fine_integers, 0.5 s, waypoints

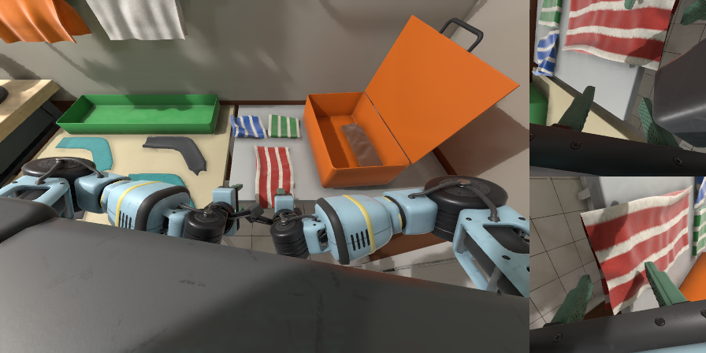R 420 -1 781, 70 12 -70, 69 13 71, 69. L 396 123 826, 70 -6 -71, -71 -13 -69, 59. Base. Head 9 57. Camera 182 11 1300, 53 9 -84, 16 -99 0
42041,-80,78142,16077,19323,7956,6944,39557,12264,82614,-18910,16983,-8338,5913,0,0,0,1603,9988

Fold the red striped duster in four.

42023,-2854,78522,14999,18501,9565,6244,38858,9498,79197,-17261,15831,-9450,5913,17,4,0,1596,9976
